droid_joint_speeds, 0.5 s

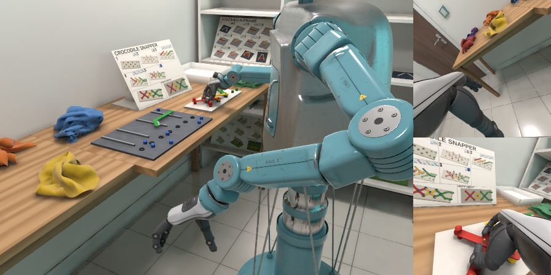R joints -19 39 31 91 29 -39 66, 382 -634 23, 51 14 -85, 34 -94 4, 12, tips 18 27 106, 17 66 108, 5 40 68. L joints -41 75 8 124 23 -38 56, 348 400 27, 0 0 -100, -100 0 0, 96, tips 15 12 123, 21 -106 124, 4 -106 125. Torso joints 309. Base. Camera 260 1015 569, 6 -91 -41, -100 -7 0

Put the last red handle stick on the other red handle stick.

[-0.05, 0.03, 0.05, 0.09, 0.02, -0.08, 0.03, 0.80, 0.000, 0.000, -0.002, 0.000, 0.000, 0.000, 0.001, 0.004, 0.007, 0.00, 0.00, 0.00, 0.00, 0.00, 0.00, 0.00, 0.00, 0.000, 0.000, 0.000, 0.000, 0.000, 0.000, 0.000, 0.000, 0.000, 0.001, 0.000, 0.000, 0.000]
